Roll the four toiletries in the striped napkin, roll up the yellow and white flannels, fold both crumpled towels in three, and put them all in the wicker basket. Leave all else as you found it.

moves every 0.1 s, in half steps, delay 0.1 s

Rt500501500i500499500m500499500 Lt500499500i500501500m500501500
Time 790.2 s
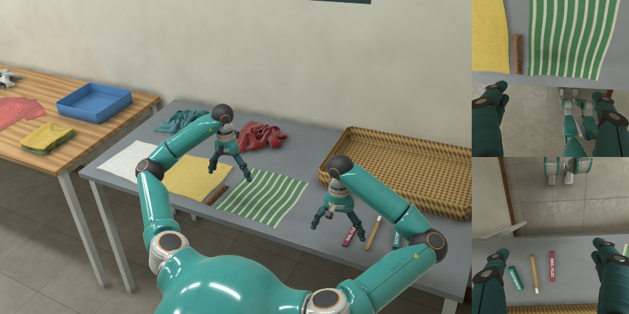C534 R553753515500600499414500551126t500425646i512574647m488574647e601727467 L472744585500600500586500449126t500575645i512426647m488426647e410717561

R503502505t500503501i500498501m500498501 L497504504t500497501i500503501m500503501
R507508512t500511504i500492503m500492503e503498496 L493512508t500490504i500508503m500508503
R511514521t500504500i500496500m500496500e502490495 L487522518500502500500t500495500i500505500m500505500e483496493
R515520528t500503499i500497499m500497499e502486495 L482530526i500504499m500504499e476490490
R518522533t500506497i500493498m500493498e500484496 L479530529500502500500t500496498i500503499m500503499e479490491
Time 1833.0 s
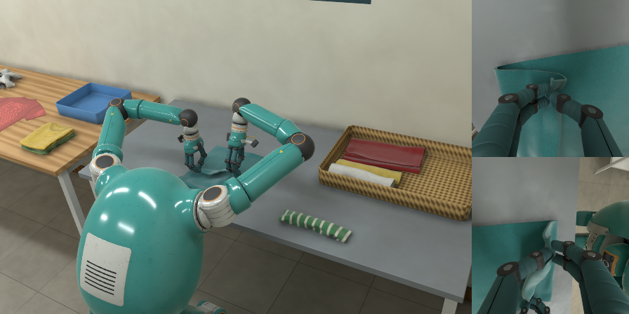C534 R474758610480592467454461420000t500494643i512508646m488508646e532712570 L435776645499600499568501573000t500505643i512492645m488492646e363714668

R497498495502500499500 L489470497486490512500
R497496495502500499500 L491472496486492512500
R497496495 L488470491487492509500
R495496496502500499500 L483468486489490508500
R494496494 L480468484489490508500
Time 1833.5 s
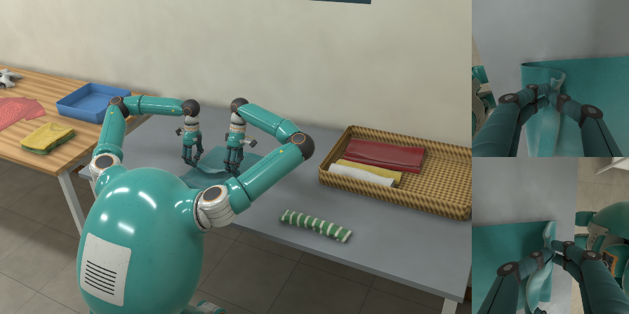C534 R474757609481593468453463420000t500494643i512508646m488508646e532711569 L431767643490598486561517578000t500505643i512492645m488492646e364711667

R496494493502500499500 L478468480489490508500
R496494493502500499500 L478468480490490507500
R496494493502500499500 L478468480489492506500
R495496491502500499500 L479470477489492506500
R494496489502500499500 L478470476490490507500
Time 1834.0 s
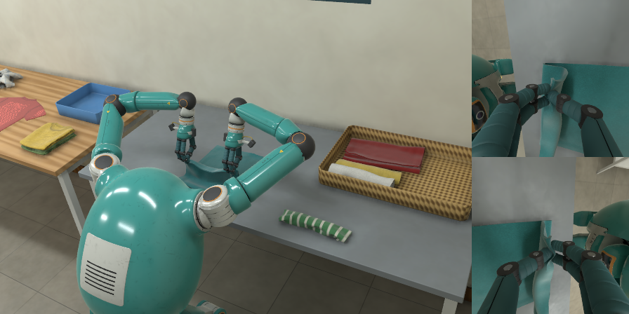C534 R472756607482594470453465419000t500494643i512508646m488508646e532710568 L425759637485596475552529580000t500505643i512492645m488492646e360708666

R489496483504500498500 L477476474
R485496476504500498500 L477486469498496501500e480484493
R483498468505500497500 L479494466502498499500
R481498465 L478496464504500498500
R480498463504500498500e501484486 L480498463504500498500
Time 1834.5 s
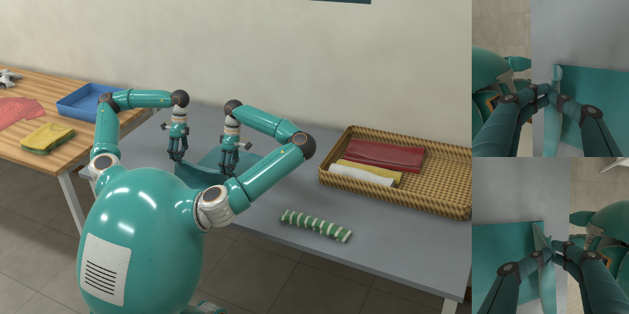C534 R469755601484595473452469418000t500494643i512508646m488508646e533708566 L419754629484595473548531582000t500505643i512492645m488492646e356705664

R480502468504500498500 L482502467504500498500
R489510483500500500500 L490508482500500500500
R501518502495500503500 L502518504495500503500
R511522521491500505500 L511522521491500505500
R518522529491500505500 L515522528491500505500
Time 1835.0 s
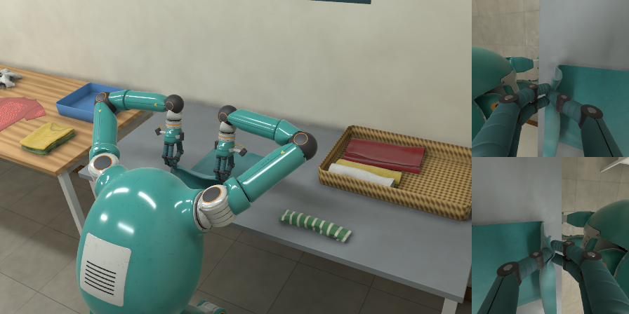C534 R466757597484595473452468418000t500494643i512508646m488508646e534709565 L417757625484595473548532582000t500505643i512492645m488492646e355706665

R519522531491500505500 L517522532491500505500
R518522529491500505500 L517524532491500505500
R516524530491500505500 L518526529491500505500
R516524530491500505500 L518526529491500505500
R516524530491500505500e495516516 L516526530489500506500
